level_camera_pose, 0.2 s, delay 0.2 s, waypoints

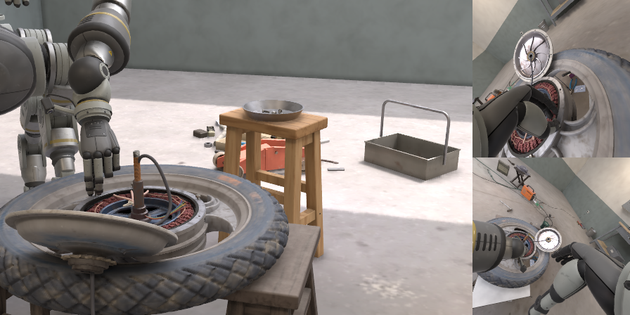R -390 67 1109, 0 100 0, 49 0 -87, 81, tips 13 -10 103, 18 89 104, 3 90 105, -11 90 102, -24 88 86. L -250 379 989, 0 100 0, -31 0 95, 10, tips 12 -30 104, 20 -52 105, 5 -52 105, -9 -34 55, -18 -33 50. Camera 713, 0 31 95, 100 0 0
R402517527500600500549500413081t500500500i500500500m500500500r500500500l500500500 L438595497500600500469500595010t500500500i500500500m500500500r500500500l500500500

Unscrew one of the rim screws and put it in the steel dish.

L438596498500600500523500597012t500503501l500500501
